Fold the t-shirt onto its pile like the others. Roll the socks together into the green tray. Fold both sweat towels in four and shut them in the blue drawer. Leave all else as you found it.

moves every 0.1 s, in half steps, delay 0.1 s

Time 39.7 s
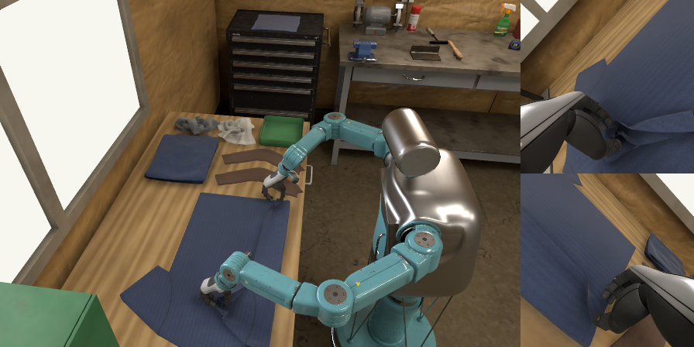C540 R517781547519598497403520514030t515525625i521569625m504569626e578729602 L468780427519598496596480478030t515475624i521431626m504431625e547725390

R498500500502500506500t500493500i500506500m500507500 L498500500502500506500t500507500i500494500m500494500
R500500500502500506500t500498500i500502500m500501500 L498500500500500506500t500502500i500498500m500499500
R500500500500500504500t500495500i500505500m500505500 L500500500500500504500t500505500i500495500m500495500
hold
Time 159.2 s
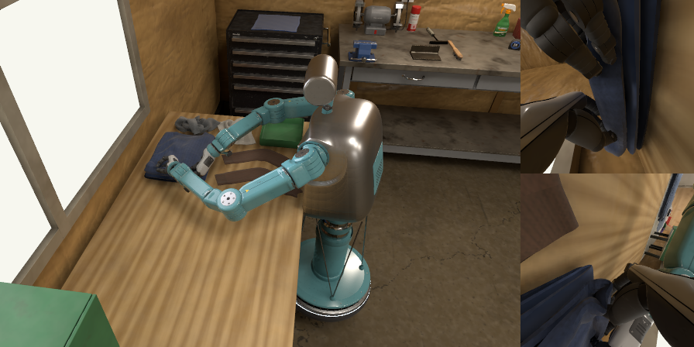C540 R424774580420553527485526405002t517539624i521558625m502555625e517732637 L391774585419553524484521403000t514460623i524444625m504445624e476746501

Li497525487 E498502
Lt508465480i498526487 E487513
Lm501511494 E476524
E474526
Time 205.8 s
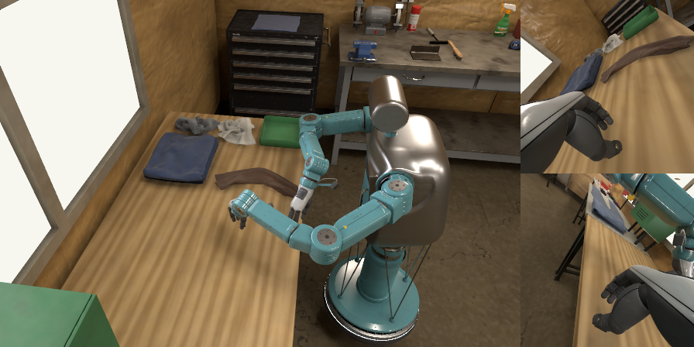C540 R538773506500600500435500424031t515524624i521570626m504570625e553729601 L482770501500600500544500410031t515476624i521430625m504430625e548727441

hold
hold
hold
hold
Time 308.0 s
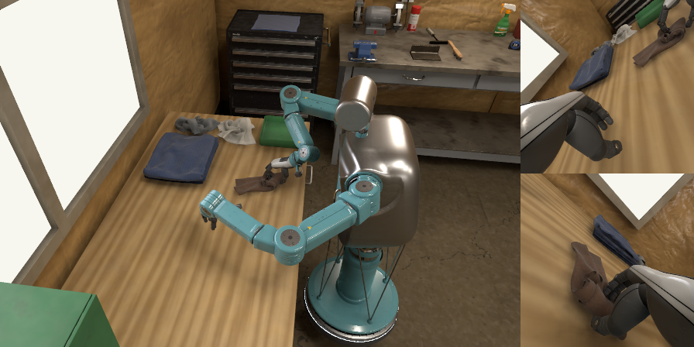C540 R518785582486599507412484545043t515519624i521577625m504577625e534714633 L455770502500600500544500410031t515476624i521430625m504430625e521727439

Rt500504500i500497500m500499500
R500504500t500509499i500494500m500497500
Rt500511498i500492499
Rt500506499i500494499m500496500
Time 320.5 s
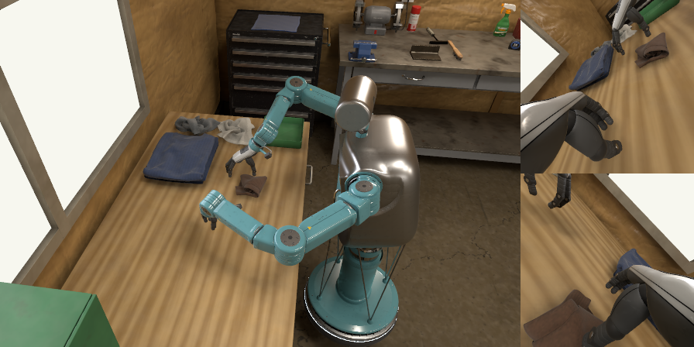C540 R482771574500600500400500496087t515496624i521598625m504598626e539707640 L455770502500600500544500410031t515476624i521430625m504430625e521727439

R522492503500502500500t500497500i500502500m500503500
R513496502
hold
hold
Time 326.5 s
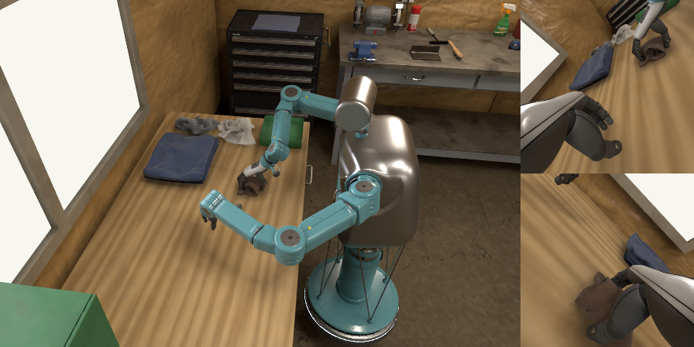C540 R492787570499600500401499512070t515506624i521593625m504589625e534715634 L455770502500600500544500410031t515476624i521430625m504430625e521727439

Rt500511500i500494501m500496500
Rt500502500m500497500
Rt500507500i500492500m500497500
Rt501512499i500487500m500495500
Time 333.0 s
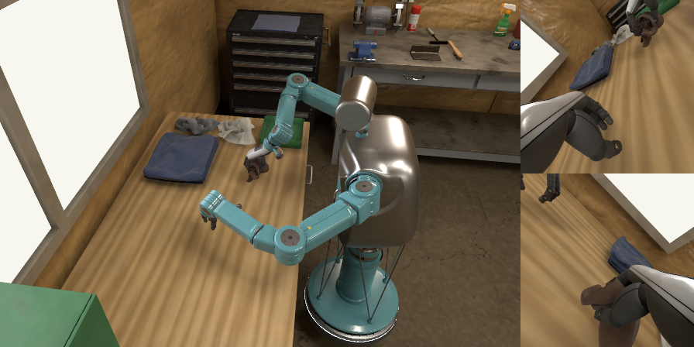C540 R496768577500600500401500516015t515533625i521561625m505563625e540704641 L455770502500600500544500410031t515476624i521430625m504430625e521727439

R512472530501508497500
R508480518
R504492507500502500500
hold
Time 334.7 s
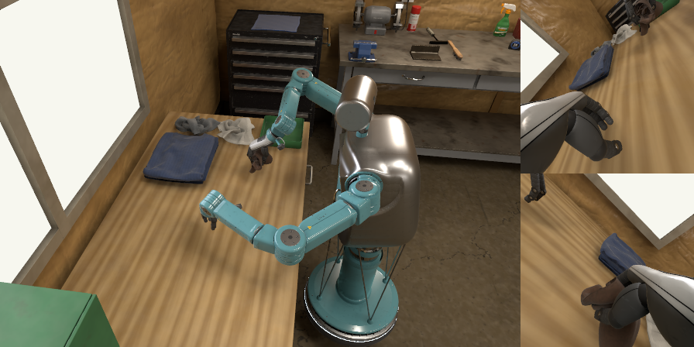C540 R499762583501600500402501521015t515533625i521561625m505563625e545701647 L455770502500600500544500410031t515476624i521430625m504430625e521727439

R521498569500504500500
R527498586501506502500
R532498595501506502500e582508567
R534498598500506500500
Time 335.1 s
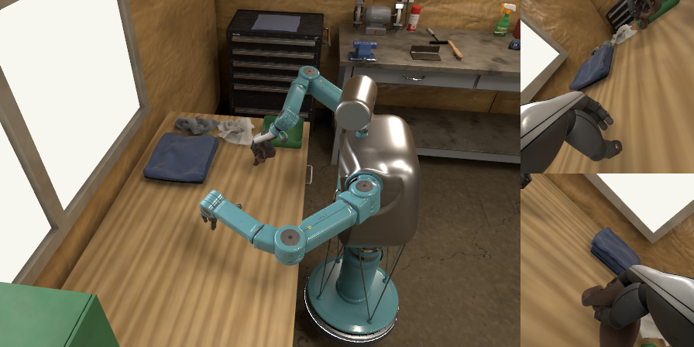C540 R503762596500600500403500524015t515533625i521561625m505563625e555703658 L455770502500600500544500410031t515476624i521430625m504430625e521727439

R533498597499506498500
R532498595502506499500
R532500593502506499500
R531500591
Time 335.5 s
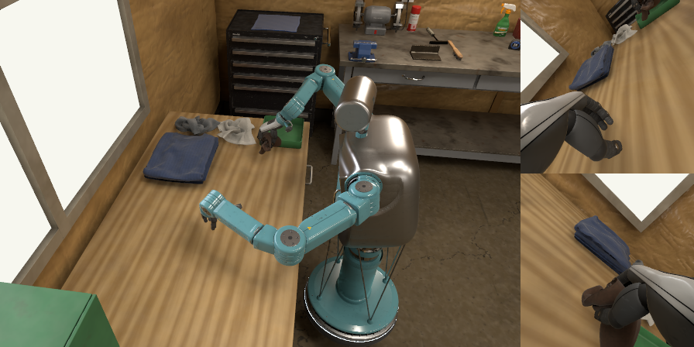C540 R510761616500600500404500528015t515533625i521561625m505563625e575707670 L455770502500600500544500410031t515476624i521430625m504430625e521727439

R530500589500504500500
R530500587500506500500
R530500587
R530502587502504499500
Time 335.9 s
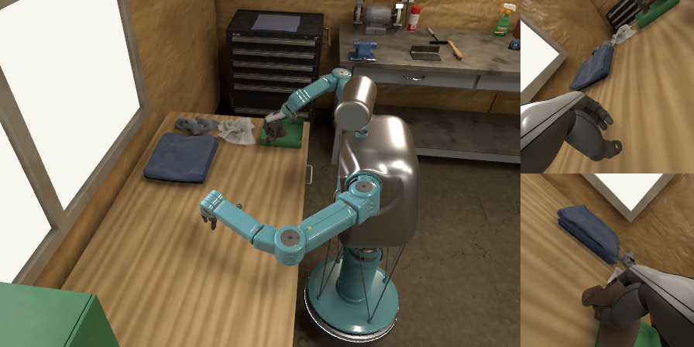C540 R516761635500600500405500531015t515533625i521561625m505563625e596715676 L455770502500600500544500410031t515476624i521430625m504430625e521727439

R530504589502504499500
R532508593500504500500
R533512597500504500500e573534486
R533518592e563536485
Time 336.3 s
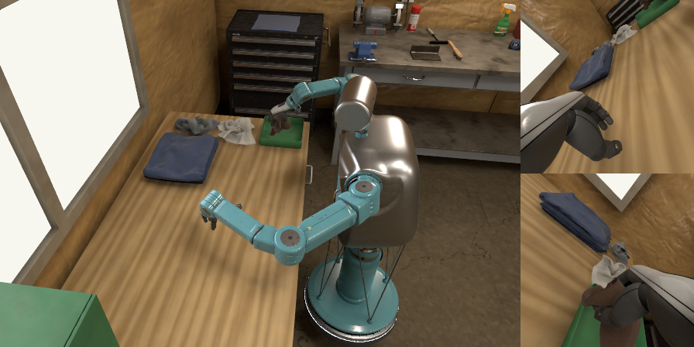C540 R523762654500600500406500534015t515533625i521561625m505563625e613721676 L455770502500600500544500410031t515476624i521430625m504430625e521727439

R528522583503502501500e548528486
R522526564502504499500
R515528544
R507530521
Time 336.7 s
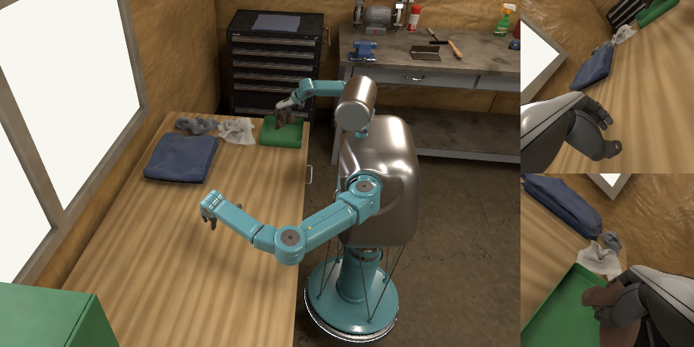C540 R529767671500600500407500536015t515533625i521561625m505563625e624727673 L455770502500600500544500410031t515476624i521430625m504430625e521727439

R503532508
R500536500
R500540500
R500540500
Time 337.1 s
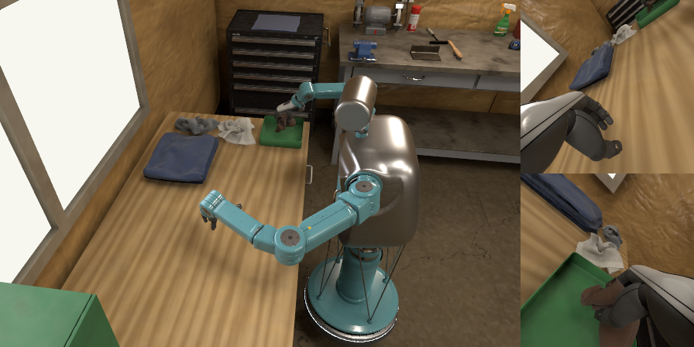C540 R530773674500600500407500536015t515533625i521561625m505563625e625727672 L455770502500600500544500410031t515476624i521430625m504430625e521727439

R500536500
R499526498
R500518500
R500508500
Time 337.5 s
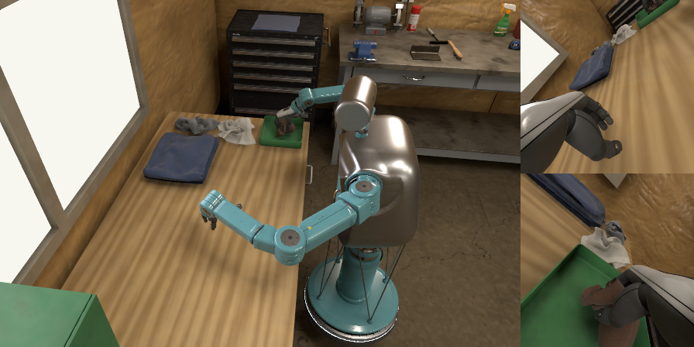C540 R530781674500600500407500536015t515533625i521561625m505563625e625727672 L455770502500600500544500410031t515476624i521430625m504430625e521727439

hold
hold
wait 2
R500502500
R500504500
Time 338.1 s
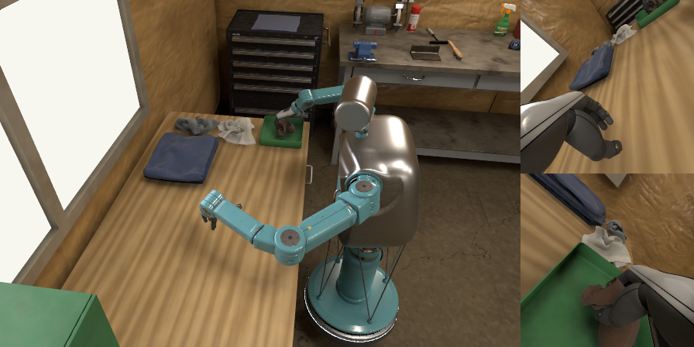C540 R530782674500600500407500536015t515533625i521561625m505563625e625727672 L455770502500600500544500410031t515476624i521430625m504430625e521727439

R500508500
R500510500
R500510500
R500510500
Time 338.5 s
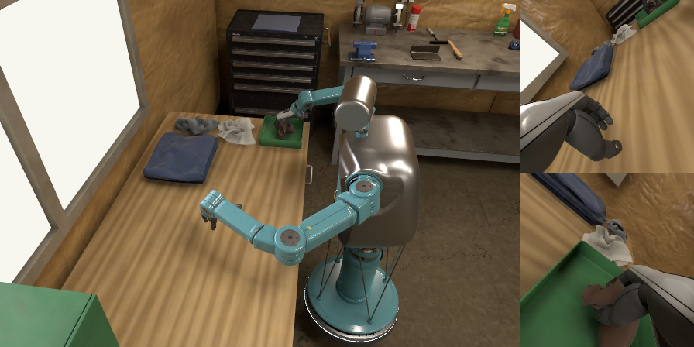C540 R530784674500600500407500536015t515533625i521561625m505563625e625727672 L455770502500600500544500410031t515476624i521430625m504430625e521727439

R500510500
R500510500
R500510500
R500510500
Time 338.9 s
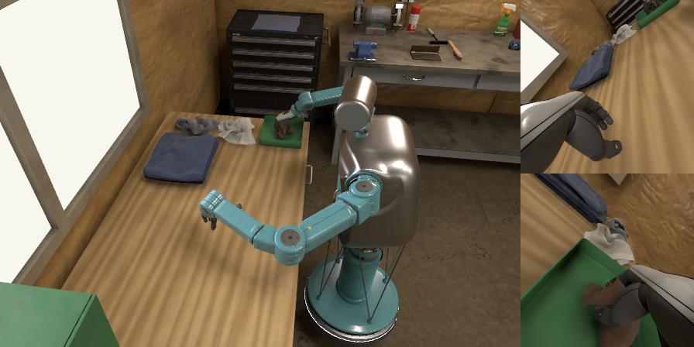C540 R530786674500600500407500536015t515533625i521561625m505563625e624726673 L455770502500600500544500410031t515476624i521430625m504430625e521727439

R500500500
hold
hold
hold
hold
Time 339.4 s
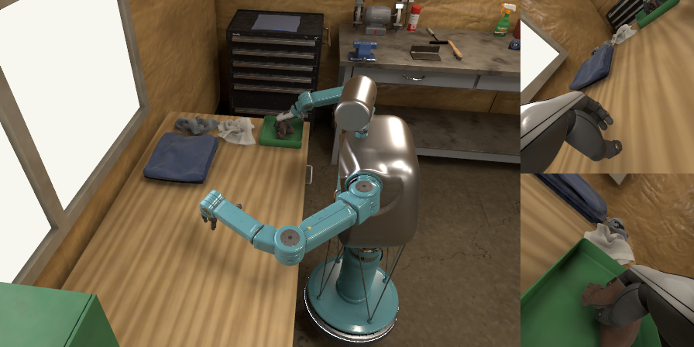C540 R530786674500600500407500536014t515533625i521561625m505563625e624726673 L455770502500600500544500410031t515476624i521430625m504430625e521727439

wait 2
Rt500501500i499500500
R500500500497500499500t500499500i500502500
R498500501497500497500t500496500i500504500m500502500
R496500501499500496500t500497499i500503500m500501500
R496500501498498494500t500494499i500506500m499505500
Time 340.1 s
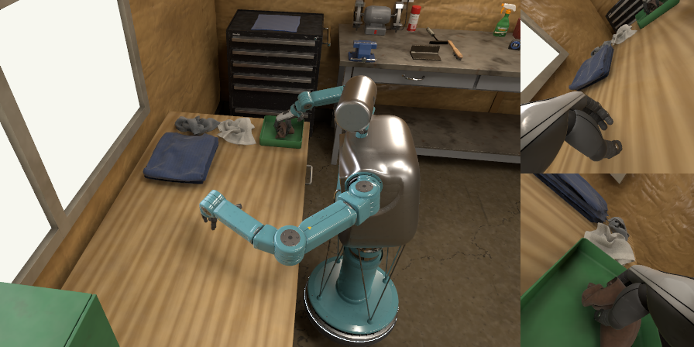C540 R530786674502600499407502536019t515530625i521563625m505564625e624726673 L455770502500600500544500410031t515476624i521430625m504430625e521727439

R497500503496498493500t500497499i500504500m499503500
R497498503496500493500t500494500i500509500m500505500
R496498501498500494500t500497500
R496498501498500494500t500495500i500509500m500505500
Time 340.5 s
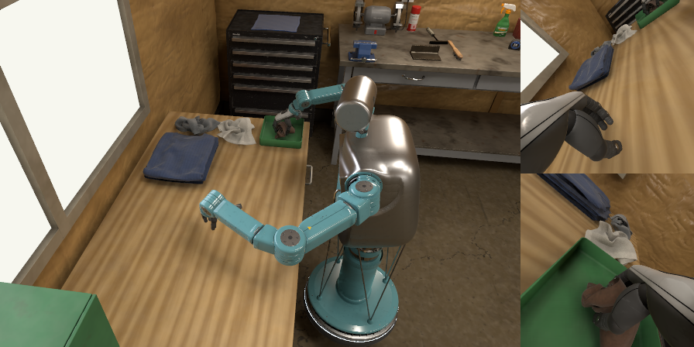C540 R529785674506600497407507535030t515525624i521570625m504568625e621725674 L455770502500600500544500410031t515476624i521430625m504430625e521727439

R496498501497500492500i500502500
R496498501497500492500t500496500i500502500m500505500
R496498501498500494500t500496500m500504500
R496498501498500494500t500496500i500503500m500504500
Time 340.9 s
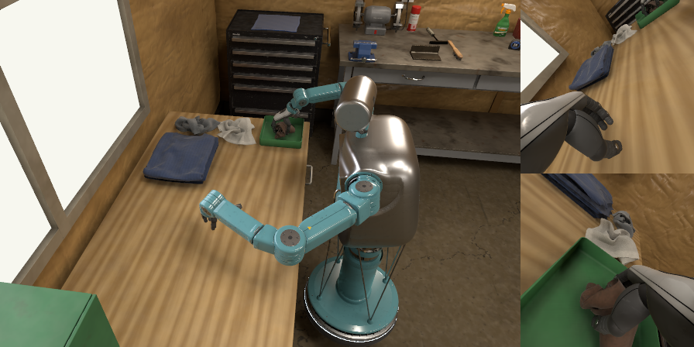C540 R528785674511599495407512535039t515520624i521575625m504574625e618724674 L455770502500600500544500410031t515476624i521430625m504430625e521727439

R496498501497500492500m500503500
R494498502497500492500t500496500i500504500m500504500
R496498501498500494500
R496498501498500494500t500495501i500504501m500504500
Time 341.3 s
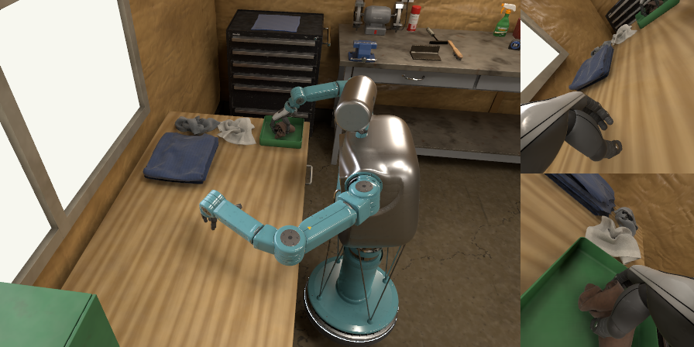C540 R528785675516599494408517535047t515516624i521578625m504578625e615723675 L455770502500600500544500410031t515476624i521430625m504430625e521727439

R496496501498500494500t500497501i500502501m500502500
R494496502498500494500t500496500i500504500m500504500
R494496502498500494500i500502500m500502500
R495498504497500492500t500495500i500505500m500505500
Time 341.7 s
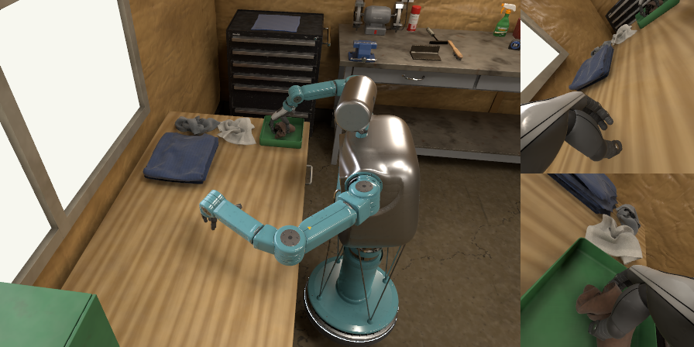C540 R527784675520598492409521535056t515511624i521582626m504582625e612722676 L455770502500600500544500410031t515476624i521430625m504430625e521727439

R494498502497500492500t501498500i500502500m500502500
R494496502498500494500t501495500i500505500m500505500
R496496501498500494500t500498500i500502500m500503500
R496496501498500494500t500495500i500505500m500505500
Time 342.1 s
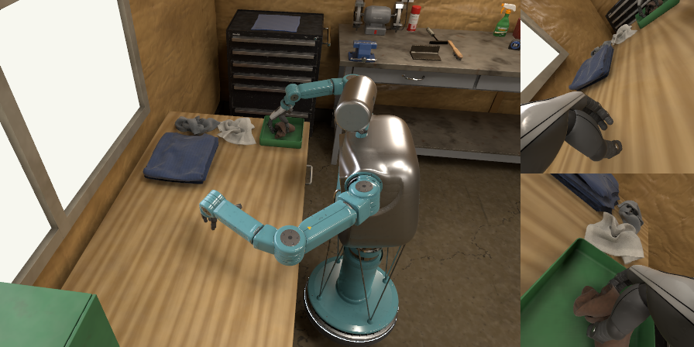C540 R526783675524596490410526534065t515507624i521587626m504586625e609721676 L455770502500600500544500410031t515476624i521430625m504430625e521727439

R496498501t500498500i500502500m500502500
R498498501499500498500t500495500i500505500m500505500
Rt500497500i500502500m500503500
R498498501t500494500i500505500m500505500
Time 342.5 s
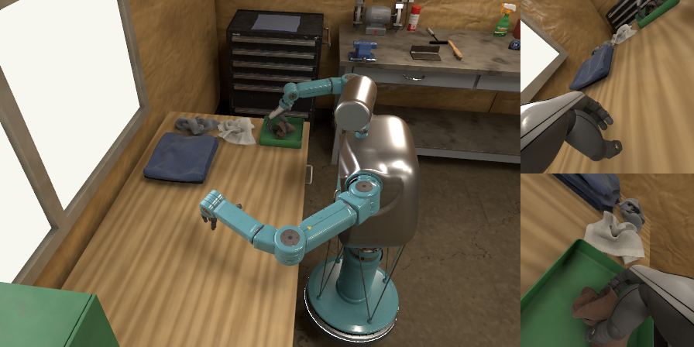C540 R526783675527596490410529534073t515503624i521591626m504591625e607720676 L455770502500600500544500410031t515476624i521430625m504430625e521727439

R498498501t500496500
hold
Rt500497500i500503500m500503500
hold
R502498499t500497500i500503500m500503500
Rt500497500i500503500m500504500
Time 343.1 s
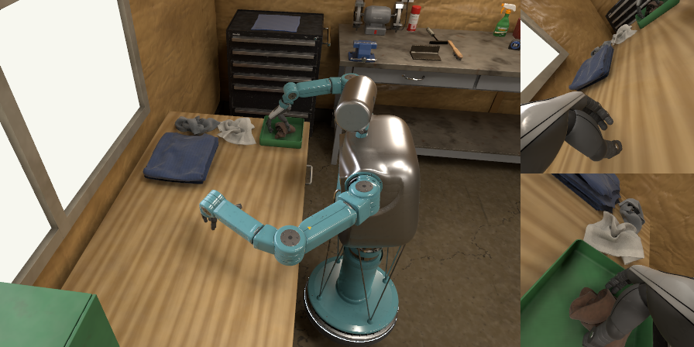C540 R526782675527596490410529534085t515497624i521597626m504596625e607720676 L455770502500600500544500410031t515476624i521430625m504430625e521727439

hold
hold
Rt500498500i500502500m500503500
hold
R500498500t500497500i500502500m500503500
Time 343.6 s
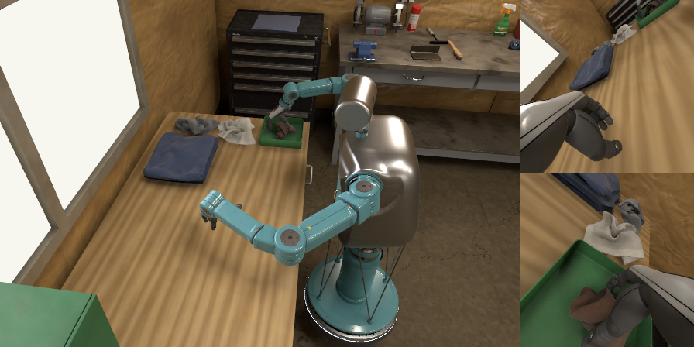C540 R526782675527596490410529534093t515493624i522601626m504601625e607720676 L455770502500600500544500410031t515476624i521430625m504430625e521727439

Ri500502500
R502498499t500498500m501502500
hold
hold
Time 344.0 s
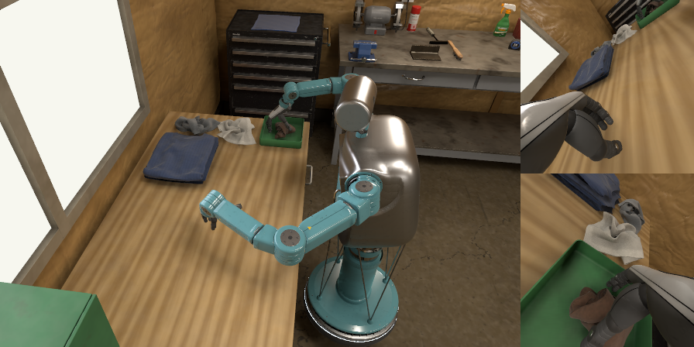C540 R526782675527596490410529534096t515490624i522603625m504604625e607720676 L455770502500600500544500410031t515476624i521430625m504430625e521727439

hold
hold
R500494500
R500488500
R500476500501500502500
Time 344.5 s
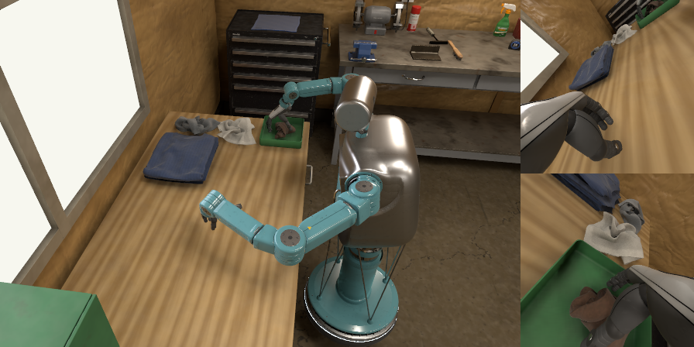C540 R526781675527596490411529534096t515490623i522604625m504604625e607720676 L455770502500600500544500410031t515476624i521430625m504430625e521727439

R500466500501500504500
R500460500502500506500
R500460500502500506500
R498464501502502506500
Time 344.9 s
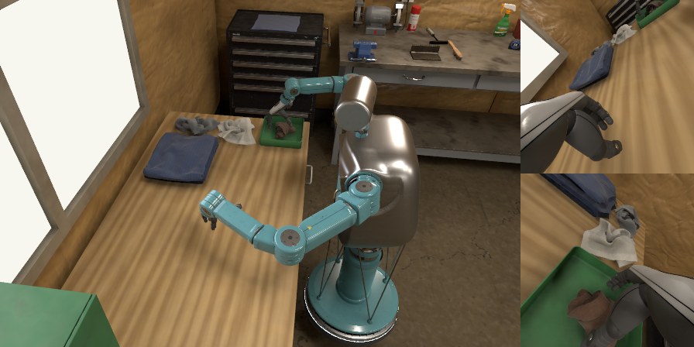C540 R526775675524596490410526534096t515490623i522604625m504604625e609720676 L455770502500600500544500410031t515476624i521430625m504430625e521727439

R496466499502502506500t500502501i499499501m500498500
R496470499501502504500
R493470498501502504500t500504501i500496501
R490472497502504506500t500505501i500498500
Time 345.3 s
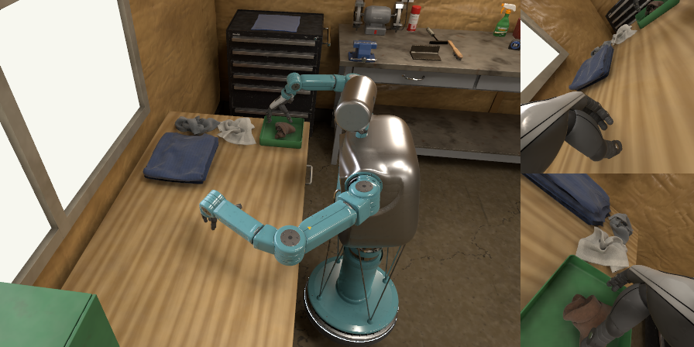C540 R525768675521598492409522536096t515491624i521603625m504603625e610720676 L455770502500600500544500410031t515476624i521430625m504430625e521727439

R486472496502504506500t500513502i500495501m500497500
R486474496503504503500t500503500i500502499m500495500
R484478495503506503500t500502499i500501498
R481480494502506506500t500499499i500500498m500495500
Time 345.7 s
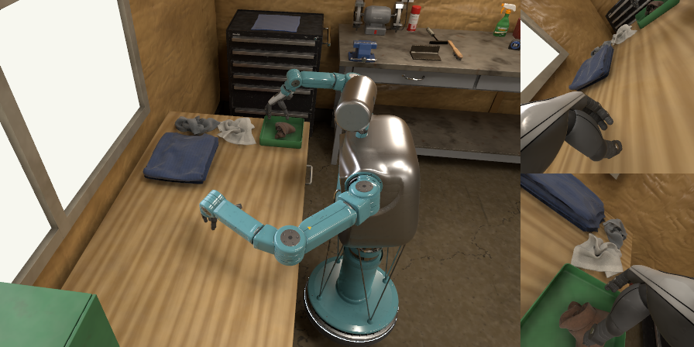C540 R523762675517598493410519539082t515500626i521593628m505600625e609719676 L455770502500600500544500410031t515476624i521430625m504430625e521727439

R479484494501506504500t500502499i500496498m500495500
R481488494501506504500t500504500i500499499m500495500
R482492496501506504500t500505500i500497500m500495500
R486494496m500499500
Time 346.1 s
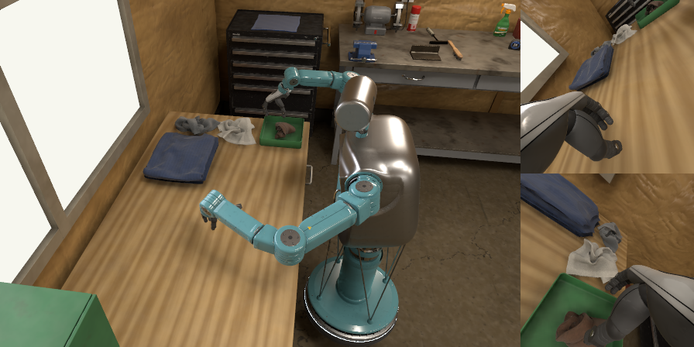C540 R518758673514599493411515543077t515501624i521592625m505594625e605718676 L455770502500600500544500410031t515476624i521430625m504430625e521727439

R491498499500502500500t500513500i500491500m500496499
R497500499500502500500t500501500i500499500m500498500
Rt500506500i500497500m500497500
Rt500495500i500503500m500500501
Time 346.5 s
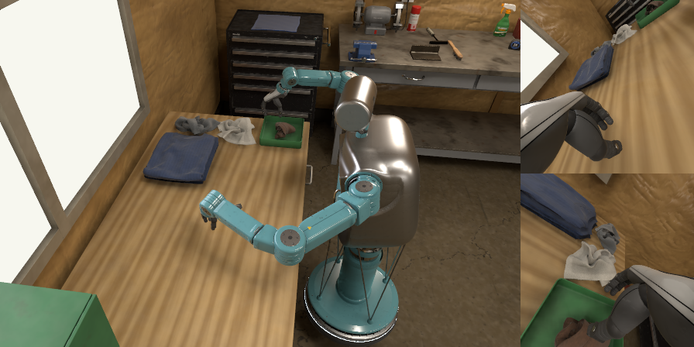C540 R516758673513599493412514545064t515510625i521586626m505590625e604717676 L455770502500600500544500410031t515476624i521430625m504430625e521727439

R500500500t500496500
hold
R497500499t500499500i500500499m500499500
R495500498500502500500i500499500
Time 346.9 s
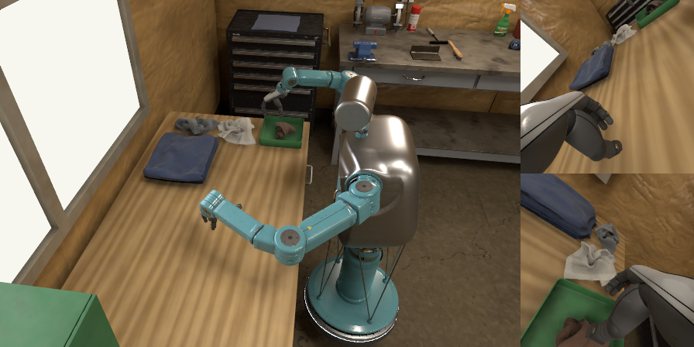C540 R516758673513599493412514545069t515505625i521589626m505590626e604717676 L455770502500600500544500410031t515476624i521430625m504430625e521727439

R488500496501504502500t500503500i500497500m500496500
R480502492501506502500t501509500i500494500m500497499
R475504488503508503500t500501500i500498500
R470506485503510503500t500499500
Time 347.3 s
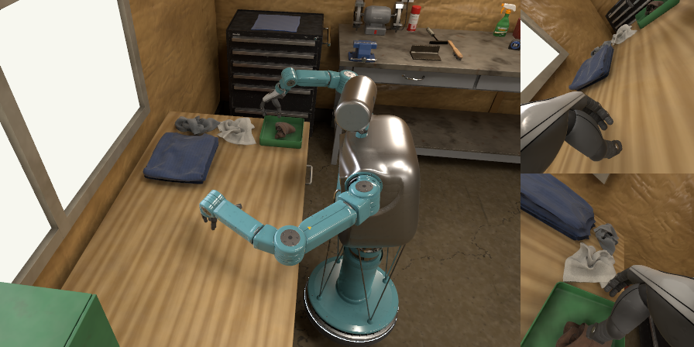C540 R514758672512599493413514547063t515508625i521586625m505587626e601716676 L455770502500600500544500410031t515476624i521430625m504430625e521727439

R467508484503510503500t500510499i500493500m500495500
R465510484501510504500t500501500i500498500m499498501e468484498
R465512484502510506500t500504500i500495500m499495501
R468510486504512505500t500502500i500497500m500495500
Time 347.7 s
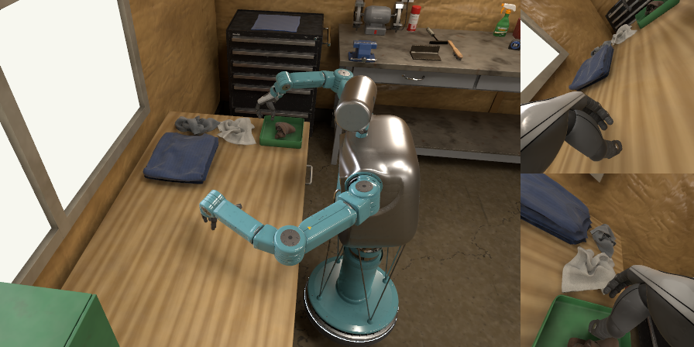C540 R507760669509599494416511554053t515514624i521581625m504583625e595714676 L455770502500600500544500410031t515476624i521430625m504430625e521727439

R468516486503510503500i500495500m500495500
R467516484503510503500t500504500m500495500
R469518483504510505500t500504500i500496500m500495500
R470520485504510505500t500510499i500493499m500496499
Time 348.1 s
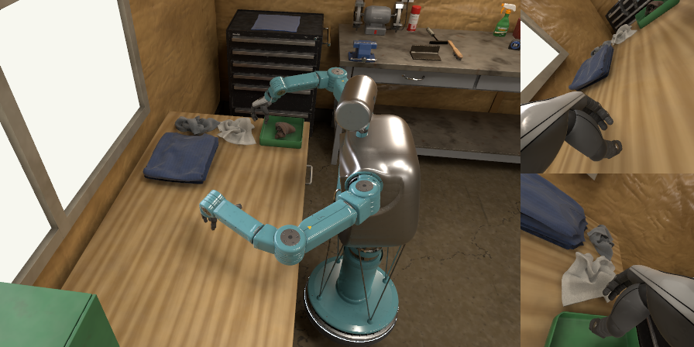C540 R500762666506600496421507560046t515516624i521577625m504578626e588712675 L455770502500600500544500410031t515476624i521430625m504430625e521727439

R470526485503510503500t500501500i500498500m500498500
R470532485503508503500t500504499i500496499m500497499e463496489
R471536484504508505500t500509498i500493499m500495499e465498489
R475534488504508505500t500501500i500499500m500499500
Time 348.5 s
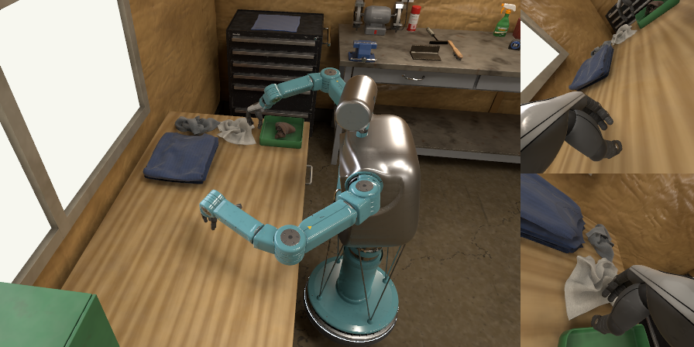C540 R493768663503600498425503566037t515521624i521572625m504574625e580712673 L455770502500600500544500410031t515476624i521430625m504430625e521727439

R480530490503506503500t500497501i500503501
R487522494
R492512496501502502500
R497504499
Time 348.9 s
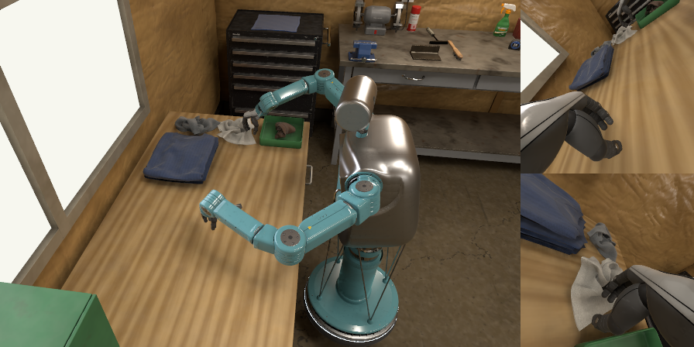C540 R489774660500600500428500569035t515522624i521572625m504572625e574713671 L455770502500600500544500410031t515476624i521430625m504430625e521727439

hold
hold
R500504500
R500508500
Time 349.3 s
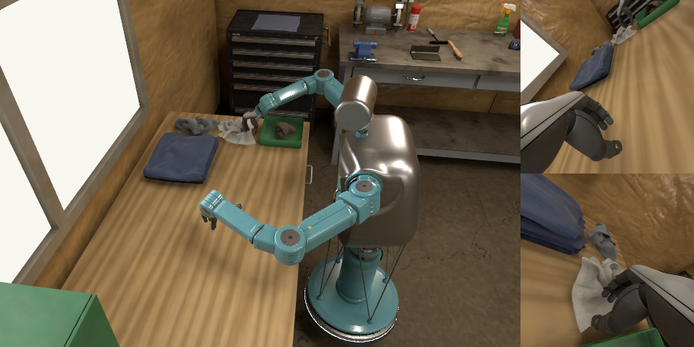C540 R489775660500600500428500569036t515521624i521573625m504572625e574713671 L455770502500600500544500410031t515476624i521430625m504430625e521727439

R498516501
R498522501
R499528503
R499530503
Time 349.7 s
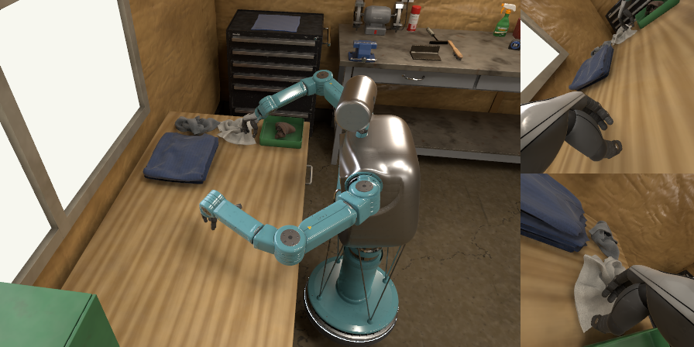C540 R488778660500600500428500569036t515521624i521573625m504572625e573714670 L455770502500600500544500410031t515476624i521430625m504430625e521727439

R498530501
R498526501
R500518500
R500510500
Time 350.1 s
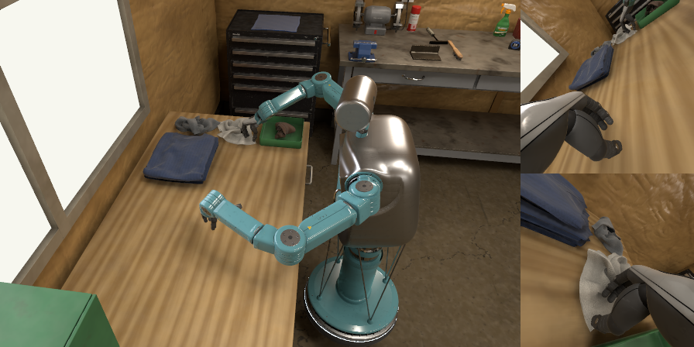C540 R488784661500600500428500569036t515521624i521573625m504572625e572716670 L455770502500600500544500410031t515476624i521430625m504430625e521727439

R500506500
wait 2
Ri501500500
hold
R500502500
R500504500
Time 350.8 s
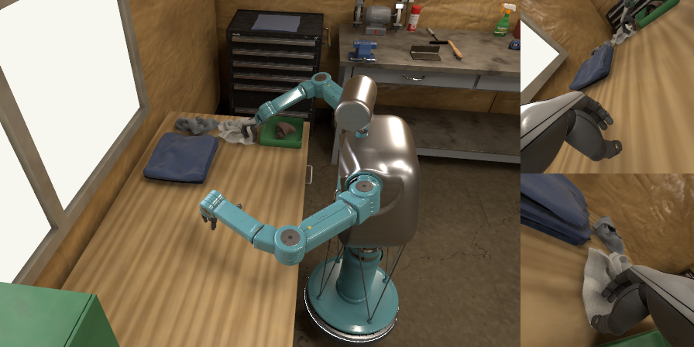C540 R488785661500600500428500569036t515521624i521572625m504572625e572717670 L455770502500600500544500410031t515476624i521430625m504430625e521727439

R500506500
R500506500
R500506500
R500506500497500499500
